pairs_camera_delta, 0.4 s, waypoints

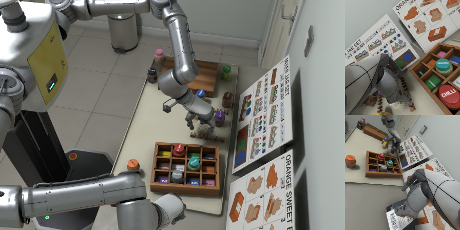R -18 294 941, -1 65 76, 70 -54 47, 32, tips 13 17 134, 16 84 135, 7 47 80, -11 44 72. L 107 53 1262, 6 67 74, -96 -15 21, 34, tips 13 -16 134, 16 -85 136, 7 -47 80, -11 -44 71. Base. Camera 1099, 0 -65 -76

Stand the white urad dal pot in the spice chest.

R: position x=+0 y=+1 z=+0 grip=-1 thumb thumb_x=+0 thumb_y=+0 thumb_z=+0 index index_x=+0 index_y=+0 index_z=+0 middle middle_x=+0 middle_y=+0 middle_z=-1 ring ring_x=+0 ring_y=+0 ring_z=+0 | L: position x=+17 y=-46 z=+60 rotation rx=+0.5 ry=+3.4 rz=+4.4 grip=+1 thumb thumb_x=+0 thumb_y=+0 thumb_z=+0 index index_x=+0 index_y=+0 index_z=+0 middle middle_x=+0 middle_y=+0 middle_z=+0 ring ring_x=+0 ring_y=+0 ring_z=+0 | base forward=+0 left=+0 turn_left=+0.0
